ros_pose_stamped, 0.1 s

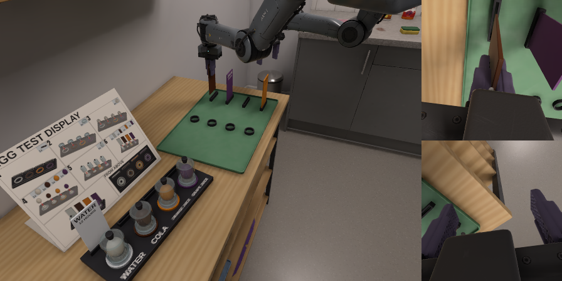R 523 -148 153, 0 0 -100, 0 -100 0, 94. L 587 146 151, 0 0 -100, -87 -50 0, 7. Base. Camera -367 797 680, 65 -43 -63, -58 -81 -4
right_pose: {position: {x: 0.5231, y: -0.1478, z: 0.1526}, orientation: {x: -1.000, y: 0.000, z: 0.000, w: 0.000}}
right_gripper: {position: 0.0940}
left_pose: {position: {x: 0.5869, y: 0.1462, z: 0.1512}, orientation: {x: -0.866, y: 0.500, z: -0.001, w: 0.000}}
left_gripper: {position: 0.0075}
base: {forward: 0.0000, left: 0.0000, turn_left: 0.000}

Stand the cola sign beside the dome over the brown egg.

right_pose: {position: {x: 0.5228, y: -0.1478, z: 0.1525}, orientation: {x: -1.000, y: 0.000, z: 0.000, w: 0.000}}
left_pose: {position: {x: 0.5607, y: 0.1853, z: 0.1647}, orientation: {x: -0.866, y: 0.499, z: 0.002, w: 0.000}}
left_gripper: {position: 0.0005}
base: {forward: -0.0002, left: 0.0001, turn_left: 0.000}
